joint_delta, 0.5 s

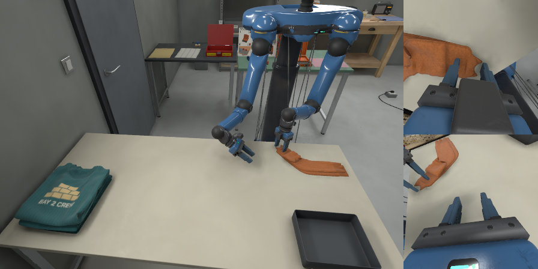R joints 29 20 78 59 -104 90, 553 -269 56, 26 81 -53, 95 -30 0, 45. L joints -42 14 98 -1 -109 -14, 411 -77 16, 5 -1 -100, -83 -56 -3, 50. Torso joints 597. Base. Camera 1444 -433 907, -78 -9 -62, -9 100 -3

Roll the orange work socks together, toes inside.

L509502494501504487477 B500500500
